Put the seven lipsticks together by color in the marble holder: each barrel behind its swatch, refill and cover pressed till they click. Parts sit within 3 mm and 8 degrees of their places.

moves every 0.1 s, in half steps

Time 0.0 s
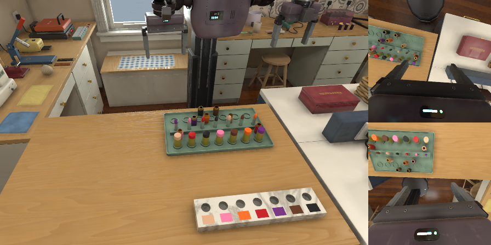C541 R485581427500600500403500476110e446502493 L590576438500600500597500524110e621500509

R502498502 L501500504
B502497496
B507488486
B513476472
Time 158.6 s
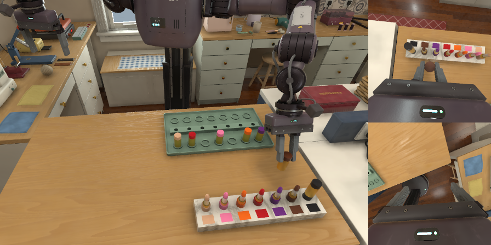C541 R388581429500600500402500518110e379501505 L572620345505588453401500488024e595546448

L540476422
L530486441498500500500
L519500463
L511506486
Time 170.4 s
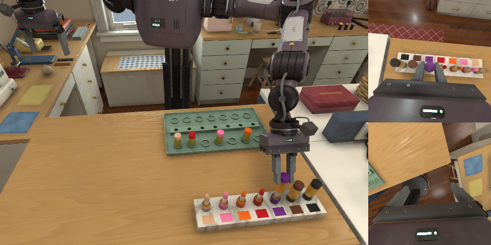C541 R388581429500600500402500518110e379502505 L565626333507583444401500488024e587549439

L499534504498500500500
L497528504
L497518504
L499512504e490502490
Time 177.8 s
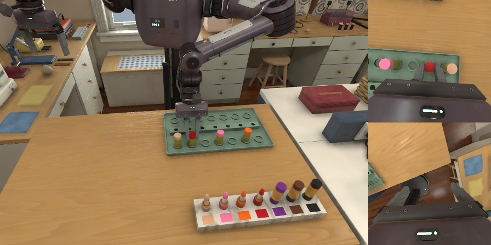C541 R388581429500600500402500518110e379502505 L508644391506588453401500489024e571550429

L508462491
L527456469
L543458445
L554462431e536484523
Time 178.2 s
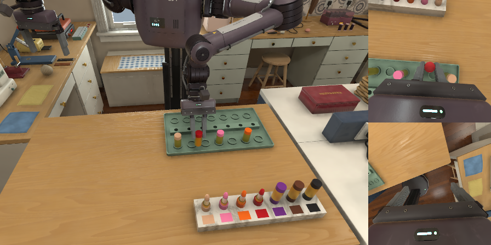C541 R388581429500600500402500518110e379502505 L515635382506588453401500489024e576547432

L557466426e529486520
L558468424e523490517
L555470425
L555470427
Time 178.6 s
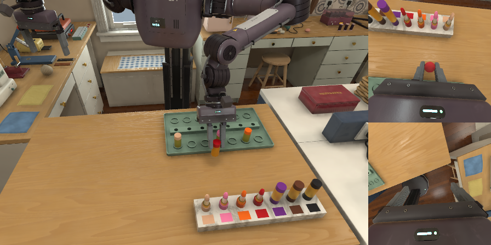C541 R388581429500600500402500518110e379502505 L527628365506588453401500489024e582544436

L555468425
L557468426
L557470428
L555470427
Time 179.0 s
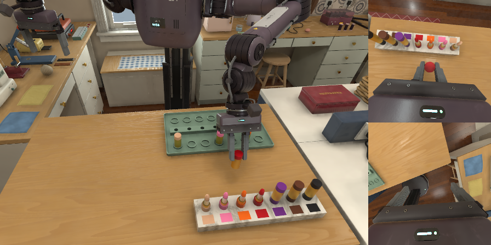C541 R388581429500600500402500518110e379502505 L540622348506588453401500489024e583543437

L555472427
L553474429
L550480434
L538492452
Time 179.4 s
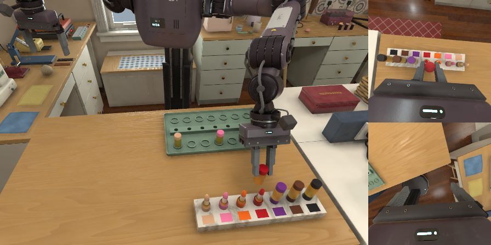C541 R388581429500600500402500518110e379502505 L551617332505588453401500489024e577543433

L524504470
L511506488
L502506500
L499502504
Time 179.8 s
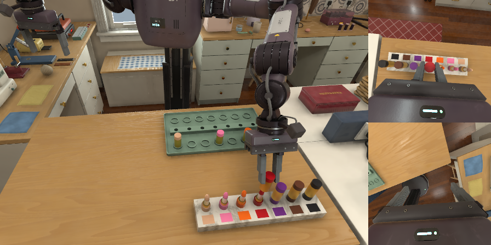C541 R388581429500600500402500518110e379502505 L553619329506588453401500489024e575545431

hold
hold
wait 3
L499498506
hold
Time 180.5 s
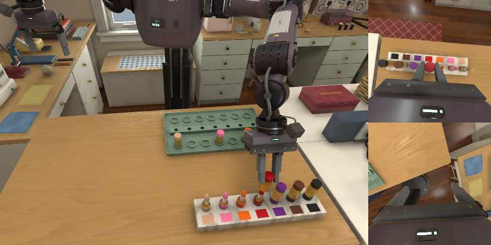C541 R388581429500600500402500518110e379502505 L553619330506588453401500489024e575545432

hold
hold
L501512506488500500500e518506510
L500528512478500498500e535514517
L502538513484500499500e522516511
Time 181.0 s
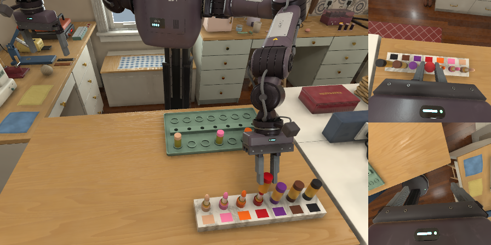C541 R388582429500600500402500518110e379502505 L553622330507584446401500489024e580546434

L500540508e502520498
L497534504e493520493
L497528504e491514492
L498518502
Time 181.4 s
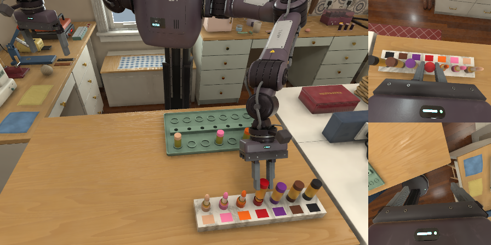C541 R388581429500600500402500518110e379502505 L553630331506583444401500489024e581549434

L501512504
L504504503
L504504501
L500504498
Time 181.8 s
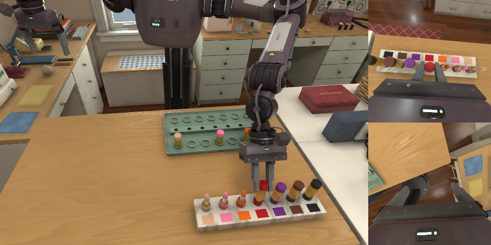C541 R388581429500600500402500518110e379501505 L553632331506582443401500489024e580550434

L494504497
L499502496
L506498499
L504500501508500502500
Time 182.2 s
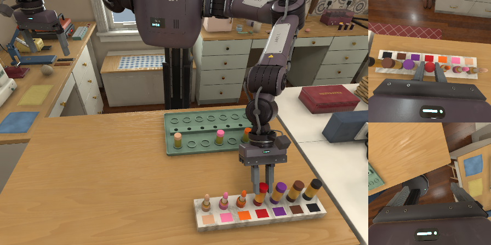C541 R388581429500600500402500518110e379501505 L553633330506583445401500489024e579550433

L500502500514500503500
L498502502510500502500
hold
hold
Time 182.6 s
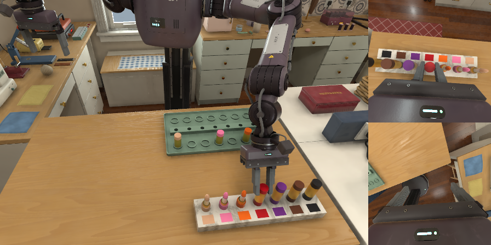C541 R388582429500600500402500518110e379501505 L553633330505587450401500489024e576550431

L502498502500500500500
hold
hold
L500510502502500500500
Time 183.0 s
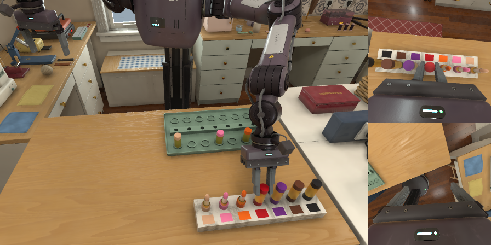C541 R388581429500600500402500518110e379501505 L553633330505587451401500489024e576550431

L500522502504500501500
L499530504
L500538502
L500538502
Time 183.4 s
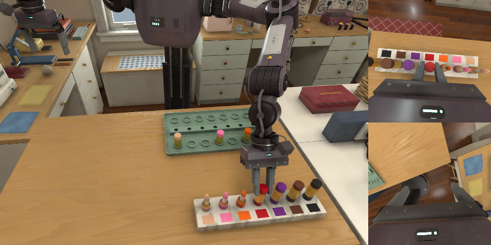C541 R388581430500600500402500518110e379501504 L553634330506587450401500488025e574551430

hold
hold
hold
L501518504
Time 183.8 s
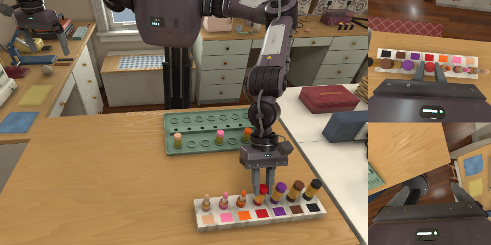C541 R387582429500600500402500518110e379501504 L553634330506587450401500488024e574551430

L501502504506500501514
L501500504
hold
L501498506
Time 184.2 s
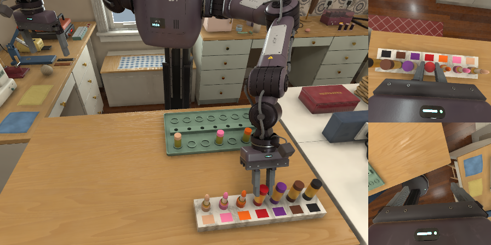C541 R388582428500600500402500518110e379502504 L553634329506588453401500488030e574551430

hold
hold
L500494502
L500476502
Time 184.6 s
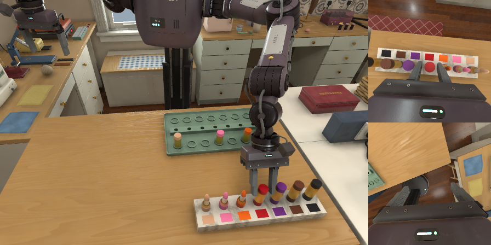C541 R388581429500600500402500518110e379501505 L553633330506588453401500488038e574550430

L500456508
L503448535
L508452565
L509476587
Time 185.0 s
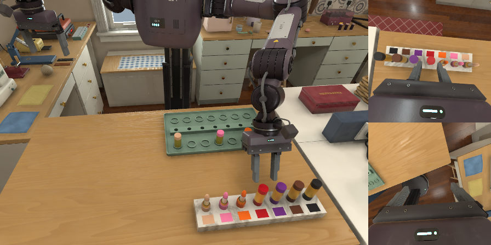C541 R388581429500600500402500518110e379501505 L554624336506588452401500488038e582545436

L511504598500500500503e561494551
L511518602
L509522602
L511522602
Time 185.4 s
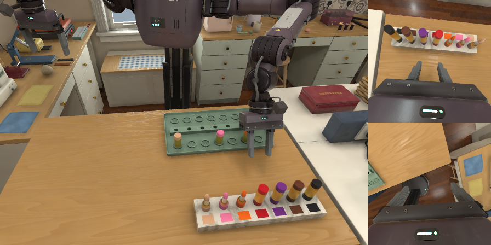C541 R388581429500600500402500518110e379502505 L556626358506588452401500488041e596546449

L511520602
L511520602
L511522602
L509520598
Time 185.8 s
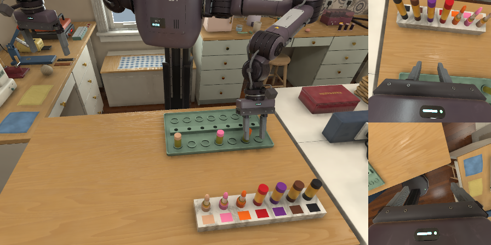C541 R388581429500600500402500518110e379502505 L558631380506588452401500488041e607552464

L509518591
L506514573
L503510549
L501506525
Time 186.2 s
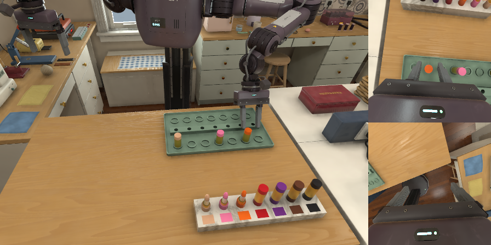C541 R388581429500600500402500518110e379502504 L560634396505588452401500488041e612557476

L500502508
hold
hold
L500518502
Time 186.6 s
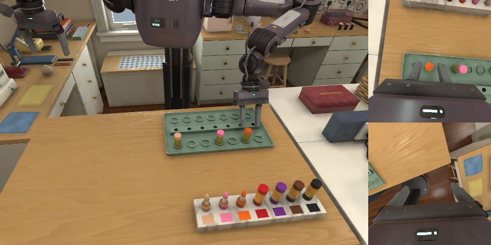C541 R388581429500600500402500518110e379502504 L560635397506588453401500488041e612557477

L500540502
L500546502
L500538502
L500520502
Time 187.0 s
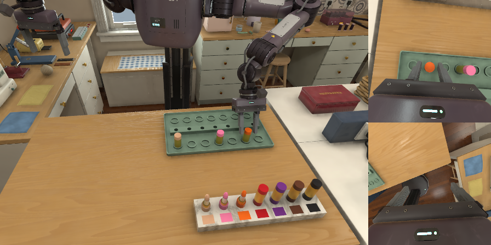C541 R388581429500600500402500518110e379502504 L560644397506588453401500488041e611558475

L501506504
hold
L500498502500500500460
L500498502500500500460
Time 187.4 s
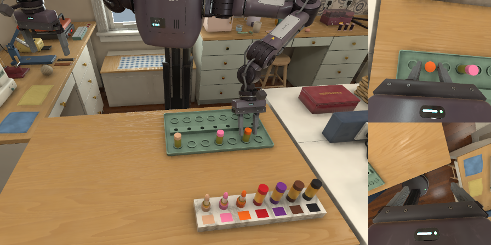C541 R388581429500600500402500518110e379502504 L560645397506588453401500488041e611558475

L500498502500500500460
hold
L500498502498500500474
hold
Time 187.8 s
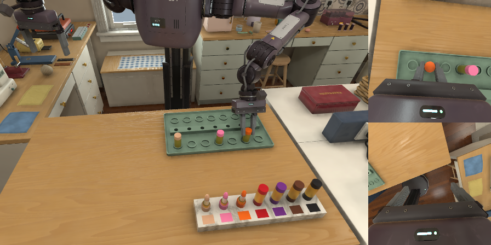C541 R388581429500600500402500518110e379502504 L560644397506588452401500488024e611558475

L500494502500500500500
L497476495
L493460484
L486454457
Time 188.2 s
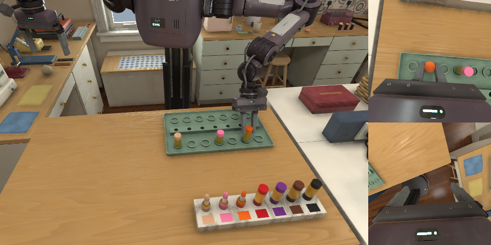C541 R388581429500600500402500518110e379502504 L559640395505588452401500488024e611557474

L478454426
L473458409
L472464405e455464420
L473464407
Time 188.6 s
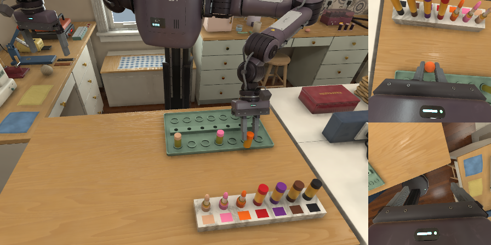C541 R388582428500600500402500518110e379502504 L554631376505588453401500488024e603551458

L473462407
L471464409
L471466407
L474466405
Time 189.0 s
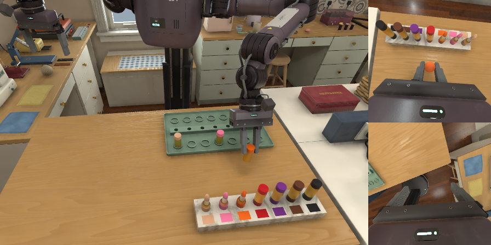C541 R388581429500600500402500518110e379502505 L548624355506588453401500488024e591546443

L474468405
L473468407
L476474416e412488448
L482488435e426498461
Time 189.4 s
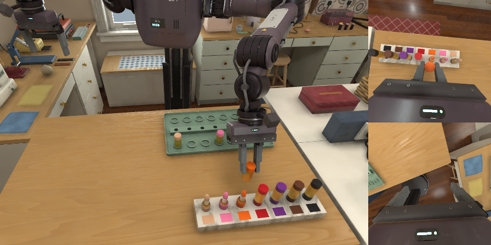C541 R388581429500600500402500518110e379502505 L542618334505588453401500488024e574544431

L490498457
L497508483
L502506498
hold
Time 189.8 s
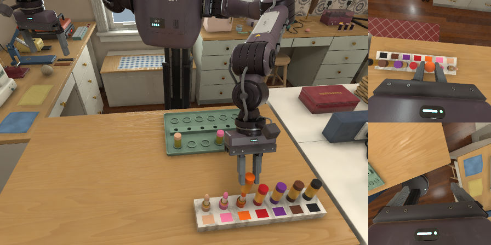C541 R388581429500600500402500518110e379502505 L540619328506588452401500488024e568545428

hold
hold
hold
L499514506488500498500
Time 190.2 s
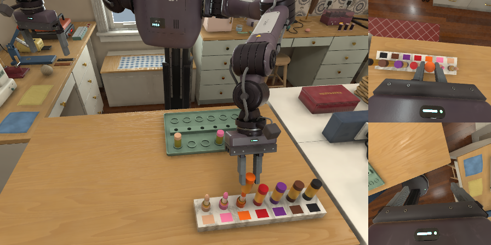C541 R388581429500600500402500518110e379502505 L540619328506587451401500488024e568545428

L500530512480500498500
L502540513486500499500
L500540508
L499534504
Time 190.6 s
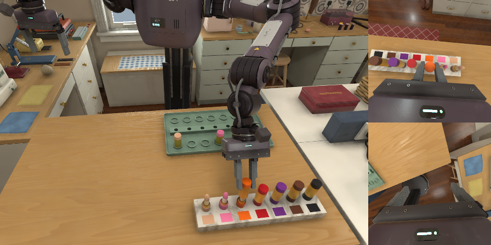C541 R388581429500600500402500518110e379502505 L540628330507583444401500488024e574549430

L500526502
L499518504
L501512504
L504506503
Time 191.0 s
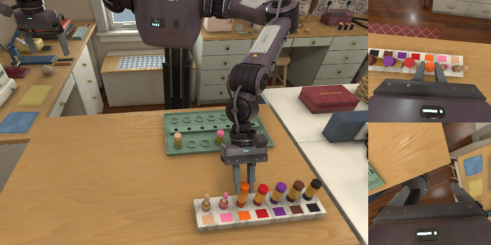C541 R388581429500600500402500518110e379502505 L540632330507583444401500488024e573551430

L506504501
L500504498500500500500
L494504497
L499500496
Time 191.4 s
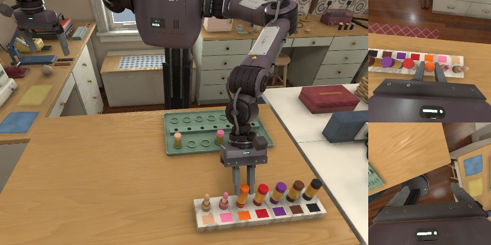C541 R388582428500600500402500518110e379502505 L540633329507583444401500488024e573552429

L507496497502500500500
L504498499508500502500
L498502500512500502500
L497502504510500500500
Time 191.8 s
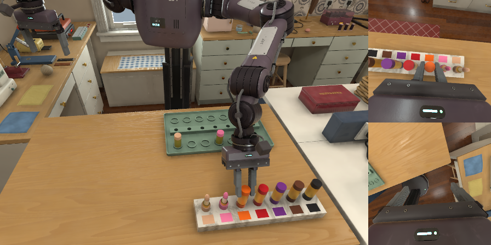C541 R388581429500600500402500518110e379502505 L540633328506586450401500488024e569552428

L499500504
hold
hold
hold
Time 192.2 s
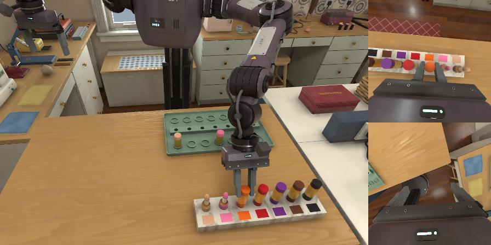C541 R388581429500600500402500518110e379502505 L540633328506587451401500488024e568552427

hold
hold
L500510502502500500500
L500522502504500501500
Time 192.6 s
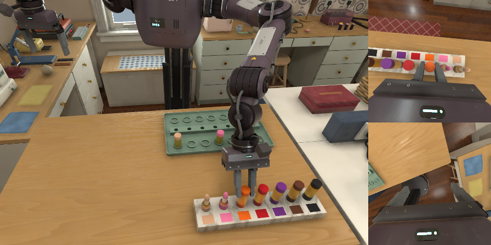C541 R388581429500600500402500518110e379502505 L541634328506587451401500488024e568552427

L500532502
L500540502
L502540502
hold
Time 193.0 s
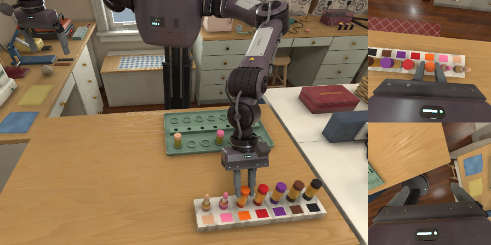C541 R388581430500600500402500518110e379501504 L540634328507587450401501488025e567553427

L502540502
hold
L501536504
L501520504
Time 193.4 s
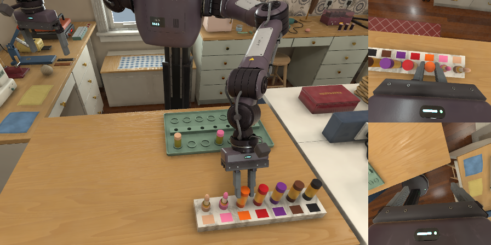C541 R387581429500600500402500518110e379502504 L540634328507587450401501488024e566553427

L501502504506502501514
L501500504
hold
L501500506500500502500
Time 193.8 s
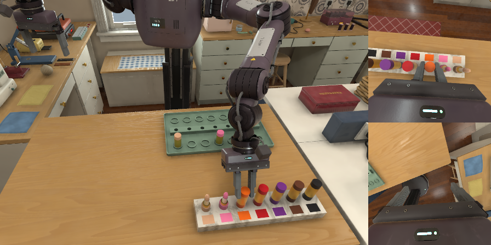C541 R388581428500600500402500518110e379502504 L540634328506588452401501488030e567552427

hold
hold
L499494504
L500476508
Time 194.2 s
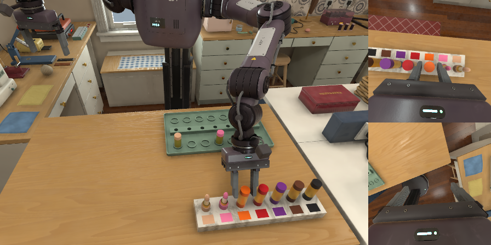C541 R388581429500600500402500518110e379502505 L540633328506588452401500488038e567552427

L498460520
L495468556e535476517
L492488592e559482532
L493502609e562492537
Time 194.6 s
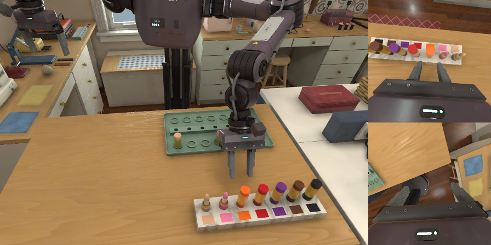C541 R388581429500600500402500518110e379502505 L539628342506588452401500488038e577547432

L490510612500500500503
L490514612
L489514610
L489514610
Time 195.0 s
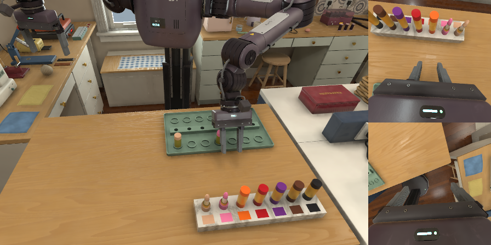C541 R388581429500600500402500518110e379502505 L537631366506587452401500488041e589548441

L489514610
L489514608e526506525
L490514602e519502520
L492510580e510500512
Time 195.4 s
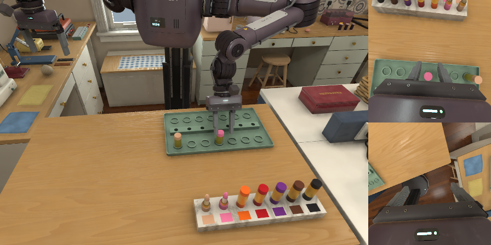C541 R388581429500600500402500518110e379501504 L534634389506587452401500488041e596549447

L495506556
L498504530
hold
hold
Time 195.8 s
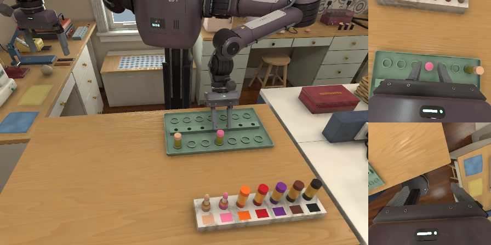C541 R388581429500600500402500518110e379502504 L534634394506588452401500488041e597550449

hold
hold
hold
L500520502
L500540500
